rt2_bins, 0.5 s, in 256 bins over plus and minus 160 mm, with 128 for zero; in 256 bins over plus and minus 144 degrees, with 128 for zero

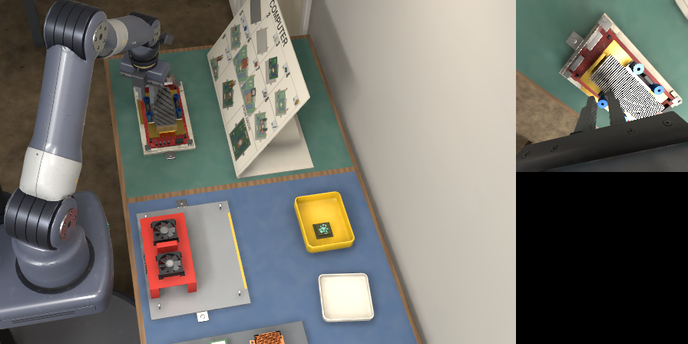R 308 425 878, 0 0 -100, 86 -51 0, 20. Base. Camera 236 -845 2269, 17 57 -80, 98 -21 6

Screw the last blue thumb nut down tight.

0 123 127 128 128 128 185 208 128 128 128
